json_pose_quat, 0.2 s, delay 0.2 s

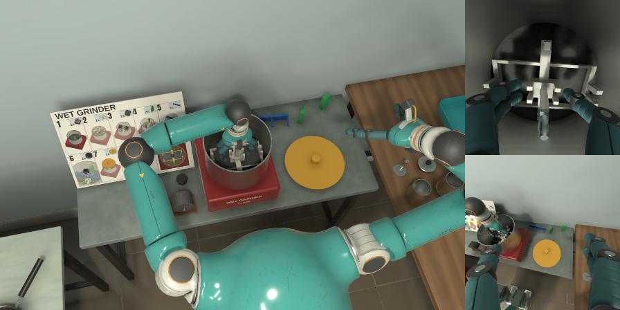R 333 -315 497, 73 21 -65, 26 -97 -2, 126, tips 0 -75 146, 12 74 147, -12 74 147. L 475 7 176, -2 0 -100, 1 -100 0, 65, tips 0 42 146, 12 -40 147, -12 -40 147. Base. Camera -155 161 1402, 45 -10 -89, -19 -98 1
{"right": {"position": [0.333, -0.315, 0.497], "rotation": [0.063, -0.901, -0.113, -0.415], "gripper": 0.126, "thumb": [0.000, -0.075, 0.146], "index": [0.012, 0.074, 0.147], "middle": [-0.012, 0.074, 0.147]}, "left": {"position": [0.475, 0.007, 0.176], "rotation": [0.001, -1.000, -0.004, 0.008], "gripper": 0.065, "thumb": [0.000, 0.042, 0.146], "index": [0.012, -0.040, 0.147], "middle": [-0.012, -0.040, 0.147]}, "base": [0.000, 0.000, 0.000]}

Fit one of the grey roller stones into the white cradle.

{"right": {"position": [0.332, -0.315, 0.497]}, "left": {"position": [0.472, 0.020, 0.251], "rotation": [-0.004, -1.000, -0.004, -0.004], "gripper": 0.081, "thumb": [0.000, 0.050, 0.146], "index": [0.012, -0.049, 0.147], "middle": [-0.012, -0.049, 0.147]}}
